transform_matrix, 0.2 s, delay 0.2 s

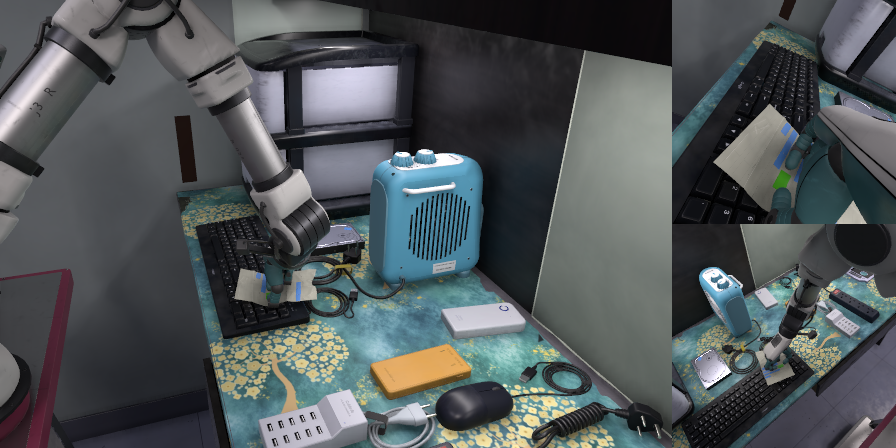R 712 106 15, -14 4 -99, 17 98 2, 12, tips 17 28 105, 18 66 107, 6 44 69, -10 41 61. Camera 544 -717 567, 30 85 -43, 94 -33 1
matrix: -0.975 0.173 -0.142 0.712 0.169 0.985 0.041 0.106 0.147 0.016 -0.989 0.015; gripper: 0.012; thumb: 0.017 0.028 0.105; index: 0.018 0.066 0.107; middle: 0.006 0.044 0.069; ring: -0.010 0.041 0.061

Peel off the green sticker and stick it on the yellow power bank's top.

matrix: -0.969 0.201 -0.142 0.711 0.195 0.979 0.051 0.106 0.150 0.022 -0.989 0.019; gripper: 0.016; thumb: 0.017 0.025 0.107; index: 0.017 0.069 0.108; middle: 0.006 0.043 0.073; ring: -0.010 0.040 0.065
